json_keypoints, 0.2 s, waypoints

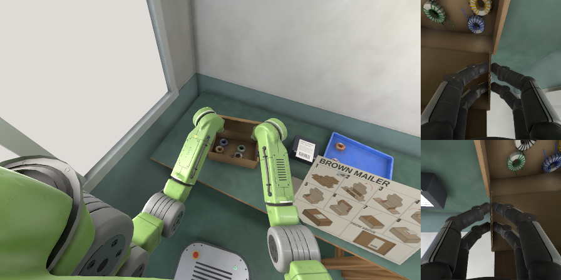R 634 -77 956, 61 -2 -79, 6 100 2, 0, tips 18 -6 147, 18 7 147, -18 7 146, -18 -6 146. L 634 142 957, 63 4 -77, -12 99 -4, 0, tips 18 5 146, 18 -8 146, -18 -8 146, -18 6 146. Base. Camera 104 20 1578, 57 16 -81, 26 -96 0
{"right": {"points": [560.0, -74.2, 1050.5, 633.2, -86.8, 955.7, 634.3, -66.8, 956.0], "thumb": [18.4, -6.1, 146.9], "index": [18.4, 7.4, 147.0], "middle": [-18.4, 7.4, 146.3], "ring": [-18.4, -6.1, 145.7]}, "left": {"points": [558.3, 136.6, 1050.0, 632.8, 151.5, 956.6, 635.1, 131.6, 957.4], "thumb": [17.9, 5.3, 146.2], "index": [18.4, -8.3, 145.9], "middle": [-18.4, -7.8, 146.5], "ring": [-18.4, 5.7, 145.6]}, "base": [0.0, 0.0, 0.000]}

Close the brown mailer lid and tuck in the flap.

{"right": {"points": [544.6, -65.4, 1035.7, 623.8, -81.8, 946.5, 626.9, -62.1, 947.9], "thumb": [18.4, 7.9, 140.1], "index": [18.4, -12.1, 137.3], "middle": [-18.4, -9.8, 137.9], "ring": [-18.4, 9.7, 137.8]}, "left": {"points": [538.4, 131.4, 1029.5, 621.1, 149.0, 943.8, 624.5, 128.9, 945.3], "thumb": [18.0, -6.9, 140.0], "index": [18.4, 8.2, 137.6], "middle": [-18.4, 11.5, 137.0], "ring": [-18.4, -9.2, 137.8]}, "base": [-0.1, 0.0, 0.000]}
